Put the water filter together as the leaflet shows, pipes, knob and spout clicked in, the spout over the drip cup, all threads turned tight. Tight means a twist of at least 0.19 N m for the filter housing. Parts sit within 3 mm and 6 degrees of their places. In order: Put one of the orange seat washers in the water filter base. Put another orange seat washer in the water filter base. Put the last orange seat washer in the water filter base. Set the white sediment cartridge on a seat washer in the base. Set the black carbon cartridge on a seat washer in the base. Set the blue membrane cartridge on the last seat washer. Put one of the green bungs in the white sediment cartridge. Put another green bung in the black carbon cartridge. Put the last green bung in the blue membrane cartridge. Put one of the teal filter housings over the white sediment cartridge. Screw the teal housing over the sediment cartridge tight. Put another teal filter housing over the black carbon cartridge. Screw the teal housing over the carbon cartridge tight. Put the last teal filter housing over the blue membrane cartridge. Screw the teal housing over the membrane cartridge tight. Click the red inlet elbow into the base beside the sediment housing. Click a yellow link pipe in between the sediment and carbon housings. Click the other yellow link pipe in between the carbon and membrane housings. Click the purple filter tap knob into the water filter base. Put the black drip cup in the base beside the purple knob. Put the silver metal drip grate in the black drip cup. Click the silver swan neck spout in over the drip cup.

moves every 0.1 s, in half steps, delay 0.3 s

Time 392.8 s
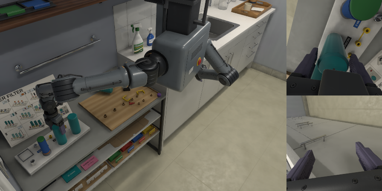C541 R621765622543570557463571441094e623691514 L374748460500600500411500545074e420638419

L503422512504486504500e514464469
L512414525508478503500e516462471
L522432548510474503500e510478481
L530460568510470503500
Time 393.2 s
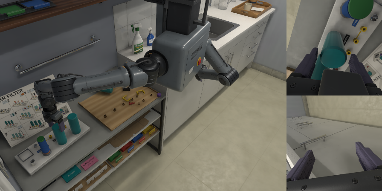C541 R621765622543570557463571441094e623691514 L374740460499600501409499542074e421635416

L537490581512466505500
L539512587512466505500
L541522589512466505500
L542524591512466505500
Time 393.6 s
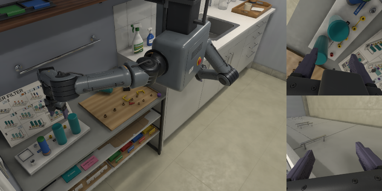C541 R621765622543570557463571441094e622691514 L379727472495599509403493521074e424630412

L542526591512466505500e483510541
L542526591513466507500
L542524591513466507500
L542524591514468505500
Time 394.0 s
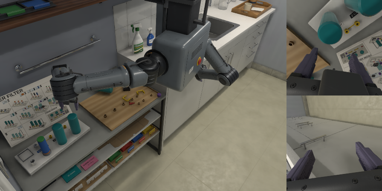C541 R621765622543570557463571441094e622691514 L388732492488598515401488494074e421633417

L539526589514468505500
L539526589512466505500
L541526589513466507500
L541524589513466507500e498526595
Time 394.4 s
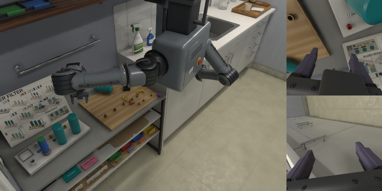C541 R621765622543570557463571441094e623691514 L397738512479595521406486469074e417637429

L539524589512466505500
L539524589512466505500
L541526587512466505500
L541524587513466507500
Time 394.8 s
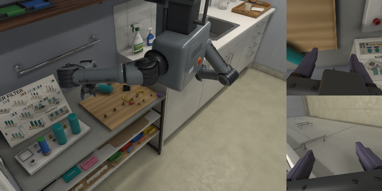C541 R621765622543570557463571441094e622691514 L405743529470593522416486447074e416644448

L539524587513468507500
L541524589513468507500
L541526587512466505500
L541524587512466505500
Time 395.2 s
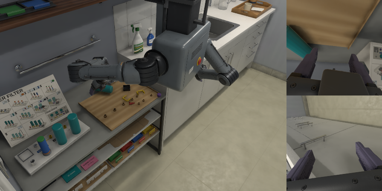C541 R621765622543570557463571441094e622691514 L415749551459589522436489424074e420652470

L541524585513466507500
L539522581513468507500
L532520568510474505500
L522514548506482503500
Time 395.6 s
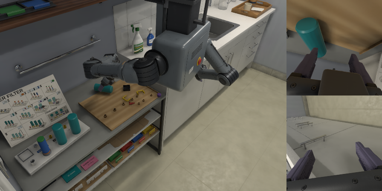C541 R621765622543570557463571441094e622691514 L424754570450585518458495409074e432663491

L510506525504490502500
hold
L498500498
hold
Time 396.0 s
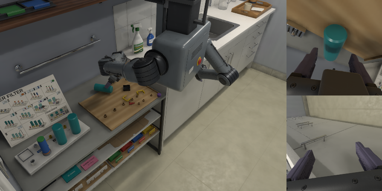C541 R621765622543570557463571441094e622691514 L431758583445582514475500403074e449669507

L500504500
L498520502498502502500
L498540500
L500552500500502500500
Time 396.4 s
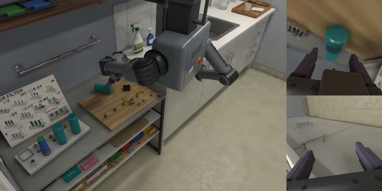C541 R621765622543570557463571441094e622691514 L431758583445582514475500403074e450669508

L500554500
L498542500
L502530500
L500514500
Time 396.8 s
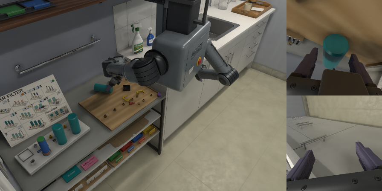C541 R621765622543570557463571441094e622691514 L430767584444582514474499403074e453673509

hold
hold
L500500500500500500492
hold
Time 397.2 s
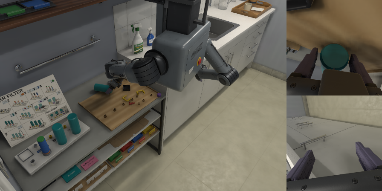C541 R621765622543570557463571441094e622691514 L431773583444582514474499403074e456676509

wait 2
L500500500500500500492
L500500500500500500492
L500500500500500500492
L500500500500500500492
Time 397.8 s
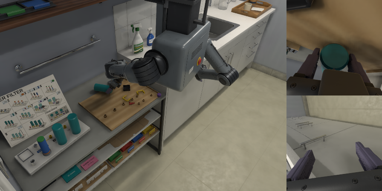C541 R621765622543570557463571441094e622691514 L430773583444582514474499403066e456676509

hold
L500500500500500500492
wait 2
L500472500504496498500
L498442496505492494500
L487420487509488489500e442460475
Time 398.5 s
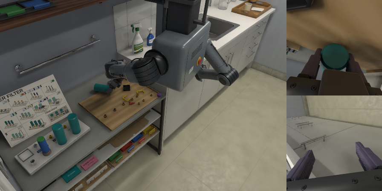C541 R621765622543570557463571441094e622691514 L430773583444582514474499403057e456676509

L476408476513482487500e428456460
L463414459517478483500
L451428444518476480500
L442444430518476478500
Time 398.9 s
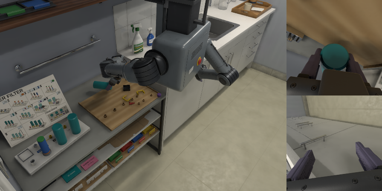C541 R621765622543570557463571441094e622691514 L430762582447584515479505402057e448671506

L440460427518476478500
L438466425520476478500
L436468425520476480500
L436470425518476480500
